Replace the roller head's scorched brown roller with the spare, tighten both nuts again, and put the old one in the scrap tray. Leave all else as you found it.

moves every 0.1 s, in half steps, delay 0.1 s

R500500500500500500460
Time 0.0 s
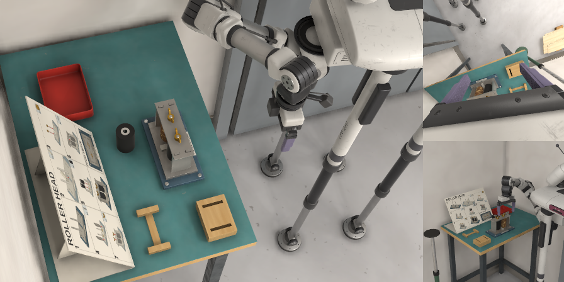C560 R578856457500600500517500401110e529832525

R492502501500506500460
R478508505500514500460
R458516510501528502460
R438522513501542502460
R421528515500552500460
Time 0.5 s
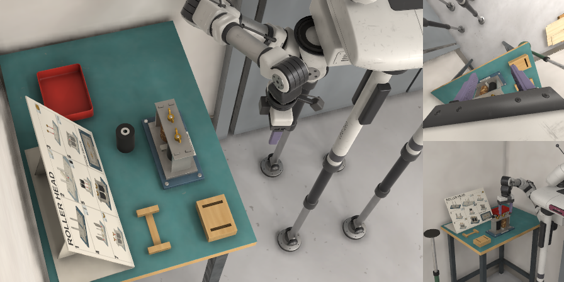C560 R572859459500600500501500400066e529833530

R412532518500560500473
R407532518500564500500
R407532518500564500500
R408534519500562500500
R408534519501562502500
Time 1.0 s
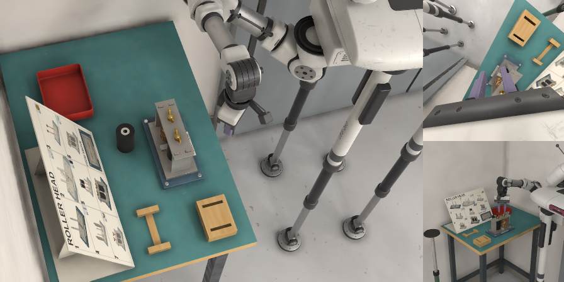C560 R547867463501600500446501416031e529837546

R408532519501562502500
R408532519501562502500
R415536516499558503500
R427542513499550503500
R449542509498534501500
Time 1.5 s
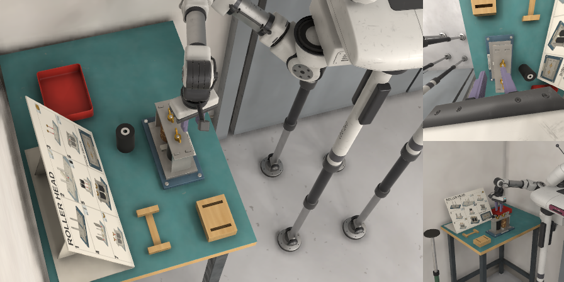C560 R523877468500600500409500458031e531838556

R476540504500516500500
R494528501501506502500
hold
R500500500
hold
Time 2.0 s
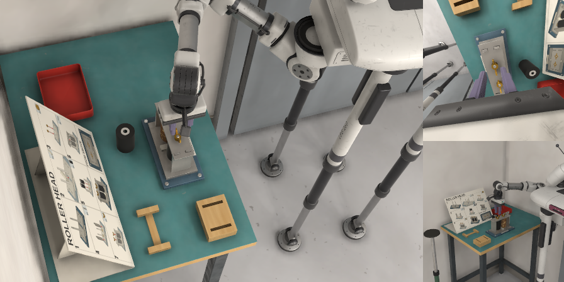C560 R518884469500600500405500470031e530841558

hold
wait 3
R498512501
R496526502
R496536502
R498540501
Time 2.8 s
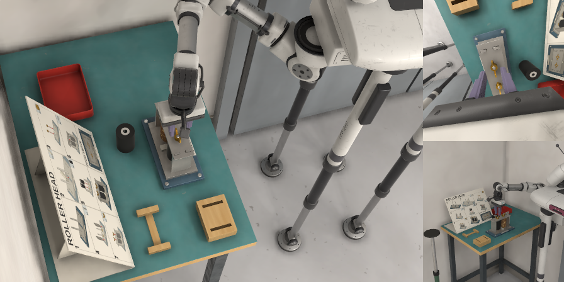C560 R518889469500600500405500469031e530843558

R500538500
R500530500
R500516500
hold
hold
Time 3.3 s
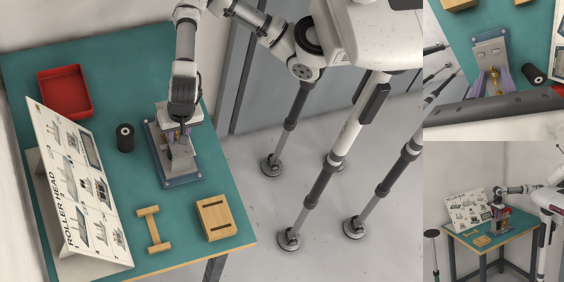C560 R517895469500600500405500469031e529846559

R500500500500498500469
hold
hold
hold
hold
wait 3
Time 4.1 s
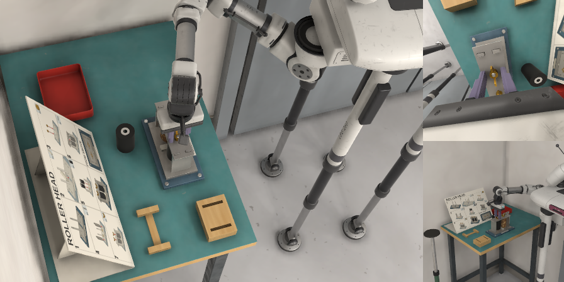C560 R517895469500600500405500469030e529846559

hold
hold
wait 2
R500500500499456498500
R500500500499412498500
R500500500499396498500
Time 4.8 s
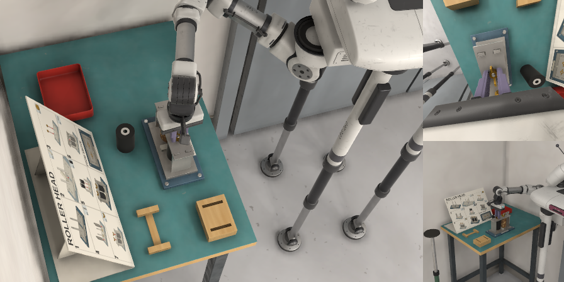C560 R517895469500600500414500448017e527849559

R500500500500402500527
R500500500500438500500
hold
R500500500502496499500
hold
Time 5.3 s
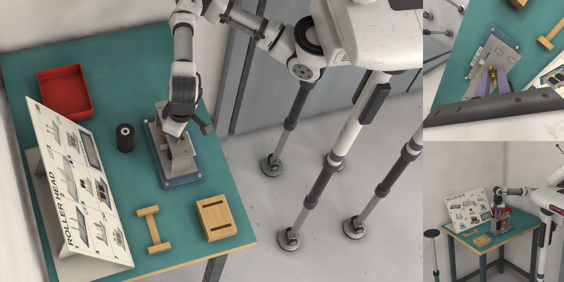C560 R517895469499600500456500410017e526854558

hold
hold
hold
R497500499
R479498498500502500500
R461496496500504500500
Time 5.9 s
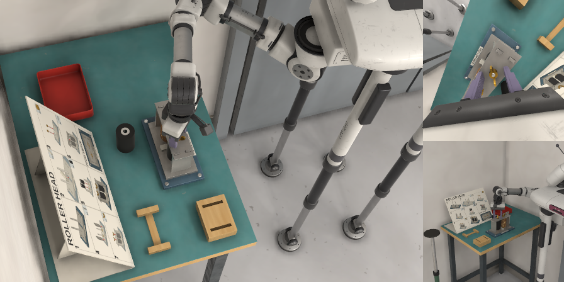C560 R517895469500600501456500410044e526854558

R459496488500504500500
R467498480500504500500
R481500471498504501500
R493500466498504501500
R510500465500504500500
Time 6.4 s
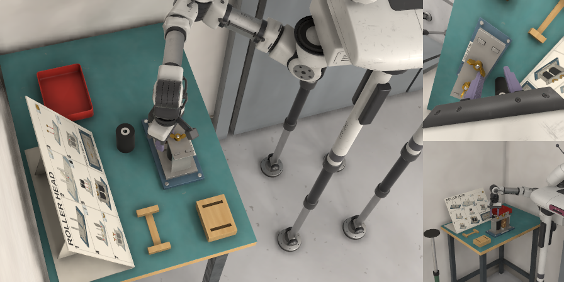C560 R509894465500600500453500412044e524854553

R525500467500504500500
R535500476498506501500
R540500486498506501500
R538500503500504500500
R532500517500504500500
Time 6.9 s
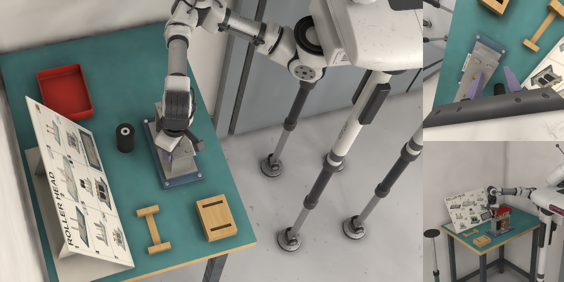C560 R515895458500600500449500414044e523852547

R519500529500504500500
R509500535499504498500
R493500538501506497500
R477500537
R466500526500504500500
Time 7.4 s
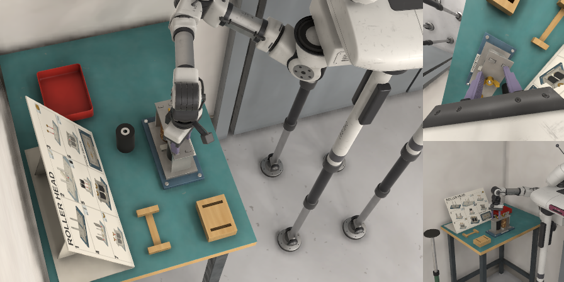C560 R519895465500600500446500416043e525852555

R459500516500504500500
R459500501500504500500
R464500488500504500500
R477500473500504500500
R489500466501504502500
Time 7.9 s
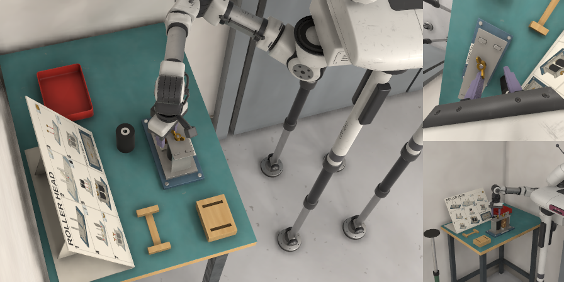C560 R509894468501600500443500418044e525853556

R505500463501504502500
R521500464500504500500
R533500470498504501500
R538500481498504501500
R540500497500504500500
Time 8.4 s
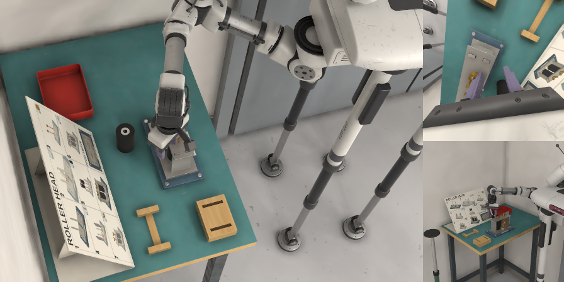C560 R511895459500600500440500420044e523852548

R534500513500504500500
R522500525500506500500
R513500534
R497500538499504498500
R482500539499504498500
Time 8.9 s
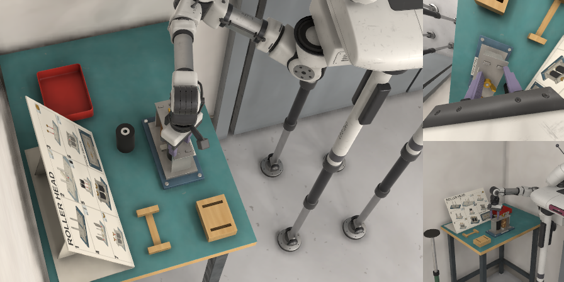C560 R519895463499600500437500423043e525851553

R468500532502506499500
R461500520
R460500505500504500500
R464500492500504500500
R473500479500504500500
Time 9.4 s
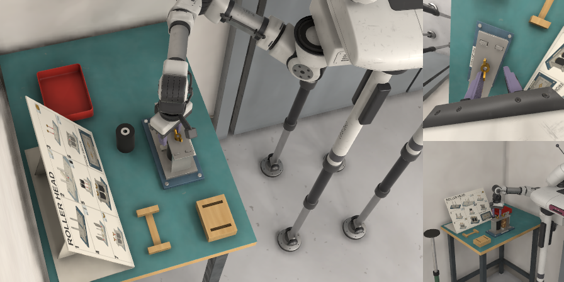C560 R511894470500600500433500425044e526852558

R485500467500504500500
R501500462501504502500
R515500460499504503500
R527500468498504501500
R536500477500504500500
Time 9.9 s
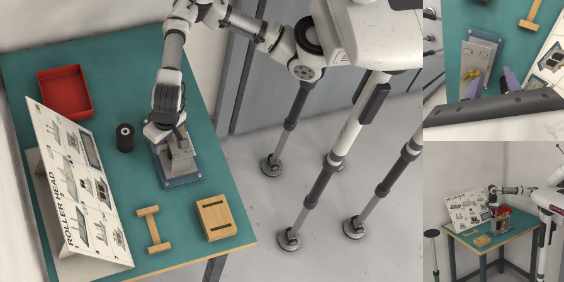C560 R509894462500600500431500428044e524851550

R540500491500504500500
R536500506500506500500
R526500523
R517500532499504498500
R502500539499506498500
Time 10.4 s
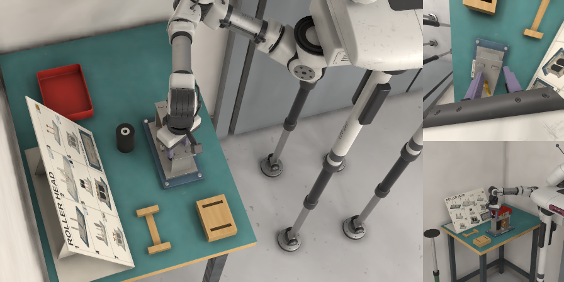C560 R517895461499600500428500431043e525850551

R491500539500504500491
R493500529
R501500517502500499460
R505500506500500500460
R503500501500500500460
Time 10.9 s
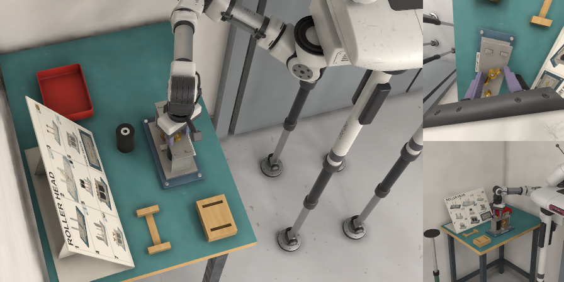C560 R517895469500600500426500433043e527850558

R500500500500500500472
hold
hold
R500500500500492500500
R500500500500454500500
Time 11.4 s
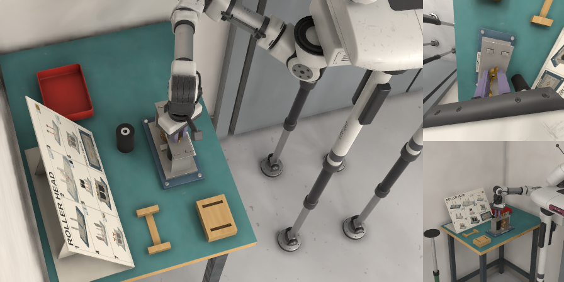C560 R517895469500600500426500433017e527850559

R500498500500414500500
R500494500500398500500e499502498
R500492500501404497500e502490499
R500494500502440499500
R502500499500478500500
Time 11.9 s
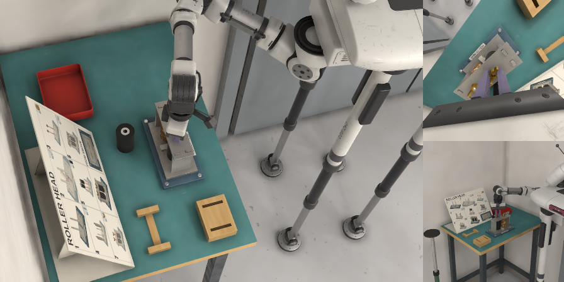C560 R517893469500600500487500401017e526852558

hold
hold
R499480498500502500500
R496464495500506500500
R479468479500526500500
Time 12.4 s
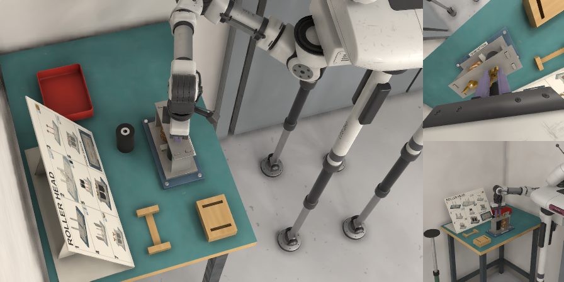C560 R517892469500600500497500400017e526852558

R458480455500550500500
R440492435500572500500
R429500424501586502500
R428520423499588503500
R436542430499578503500
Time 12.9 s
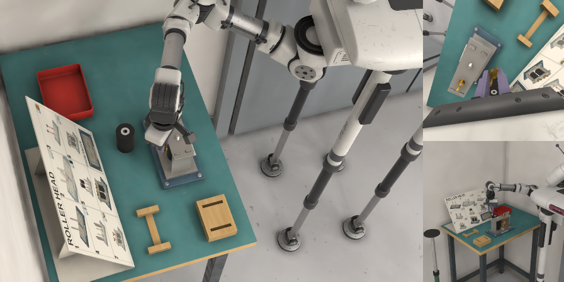C560 R505887456501600501448501415017e524845543

R458574455499550503500
R480600480499524503500
R493612494
R499610498
R500594500
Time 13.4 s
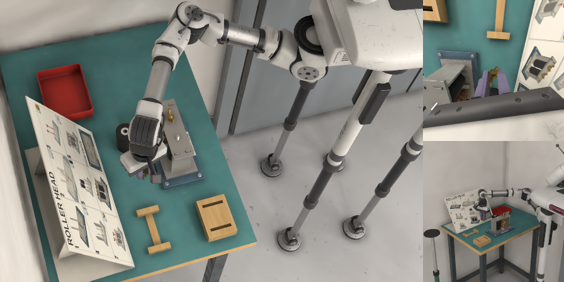C560 R496911446500600500418500442017e520856533

R501574502
R501550502
R500530500
R500514500
hold
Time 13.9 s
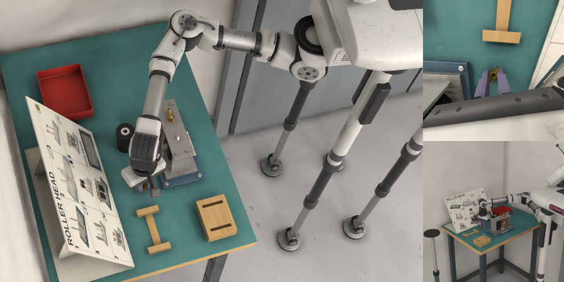C560 R496926446500600500418500442017e519862534

hold
R500502500500500500515
hold
hold
hold
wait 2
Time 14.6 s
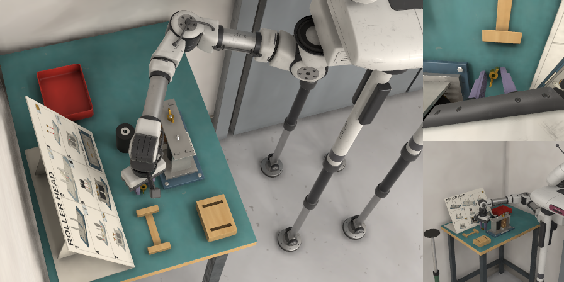C560 R496927446500600500418500442032e519862534

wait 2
R500480500
R500458500
R500432500
R500412500
R500396500
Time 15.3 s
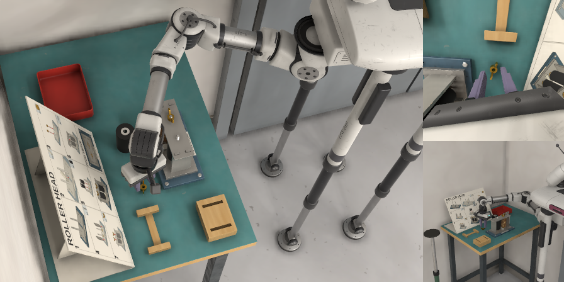C560 R496918446500600500418500442032e519858534

R501392502
R506394513500504500500
R514404531500508500500
R527436560500512500500
R538470586501518497500
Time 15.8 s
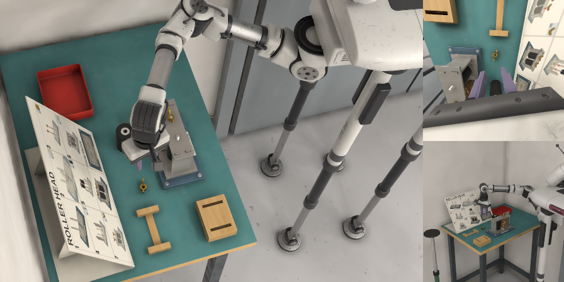C560 R497890449499600500417499445032e524845535

R542490599501522497500
R543498601500522500500
R542500599500522500500
R538504590502520499500
R529520566501516497500
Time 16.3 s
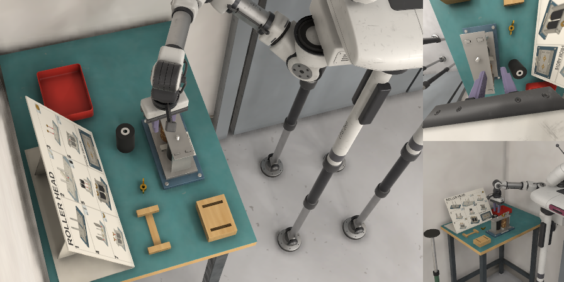C560 R508886475499600499408499461032e532840562

R518538540501510497500
R508544518
R502540505
R500524500
R500508500
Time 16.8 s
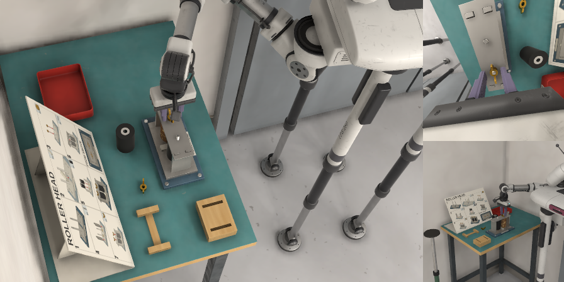C560 R513895485500600500405500469032e536844572

hold
R500500500500500500468
hold
hold
hold
hold
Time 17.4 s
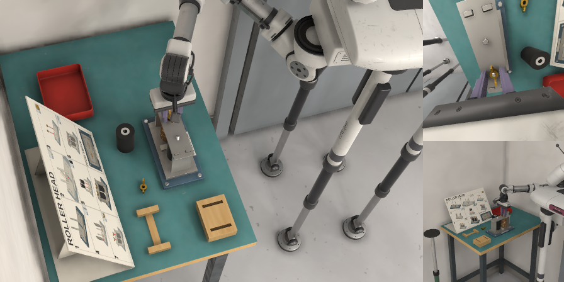C560 R512895485500600500405500469019e536844572

hold
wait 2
R502500499500456500500
R502500499500410500500
R502500499499394498500
R502500499499400498527
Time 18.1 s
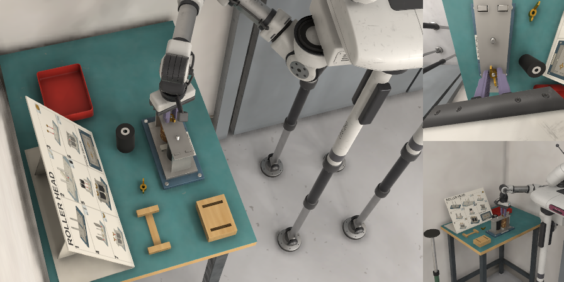C560 R512895485500600500420500440017e535847572

R502500499499436498500
hold
hold
hold
R500500500500500500500
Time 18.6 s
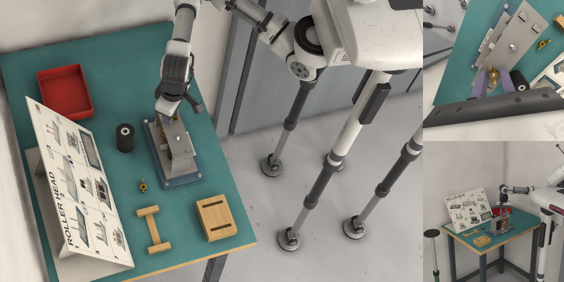C560 R513895484500600500456500410035e532852572

R503500501
R521498504500502500500
R538496507500504500500
R541496512500504500500
R533498520500504500500
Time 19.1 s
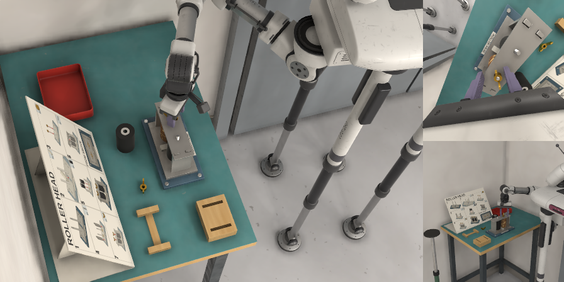C560 R517895485500600500455500411044e534852573

R519500527500504500500
R507500534500504500500
R490500537501504497500
R477500532501504497500
R465500524502506499500
